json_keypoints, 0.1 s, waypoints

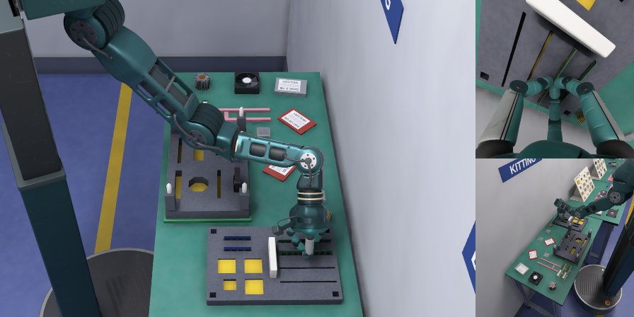R 431 -402 41, -2 -5 -100, 38 93 -5, 1, tips 0 -12 152, 6 3 152, -6 3 152. Base. Camera -128 -1233 1351, 29 64 -71, 92 -40 1
{"arm": {"points": [433.2, -396.1, 160.5, 427.3, -411.6, 41.2, 435.1, -392.4, 40.1], "thumb": [0.0, -12.0, 151.9], "index": [6.0, 3.5, 151.9], "middle": [-6.0, 3.5, 151.6]}, "base": [0.0, 0.0, 0.000]}

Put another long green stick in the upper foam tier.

{"arm": {"points": [431.8, -397.6, 160.4, 427.1, -411.9, 40.9, 434.6, -393.3, 40.1], "thumb": [0.0, -2.8, 147.5], "index": [-5.2, -3.1, 144.4], "middle": [5.2, -3.1, 143.9]}}
